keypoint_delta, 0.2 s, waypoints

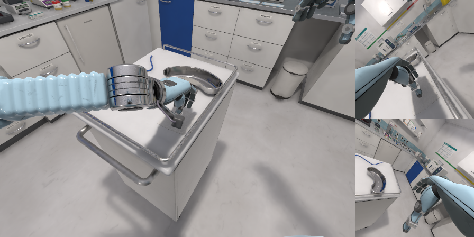R 325 137 406, 0 100 0, -21 0 98, 108, tips 16 23 126, 25 155 127, 7 155 127, -11 156 122, -28 156 103. L 12 358 352, 0 100 0, -51 0 -86, 47, tips 16 -57 127, 25 -121 127, 6 -121 127, -11 -122 122, -28 -125 106. Camera 1335, 0 75 66, 100 0 0

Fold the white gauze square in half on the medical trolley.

R500500500 L502534500498500496502500504t500500500i500500500m500500500r500500500l500500500
